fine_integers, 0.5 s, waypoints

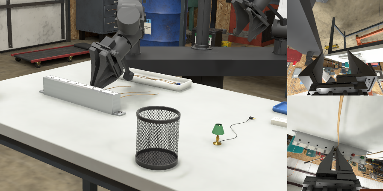R 653 -463 28, 48 -64 -60, 69 70 -19, 8. L 270 68 109, 4 -62 -78, 97 21 -13, 75. Camera 1857 -494 389, -95 13 -30, 13 99 3
65342,-46261,2816,7661,21570,-6303,772,26975,6779,10938,15942,20721,-6936,7500

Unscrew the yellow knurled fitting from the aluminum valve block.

65306,-45674,2478,8138,21251,-5004,1940,26966,6779,10942,15944,20727,-6931,7500
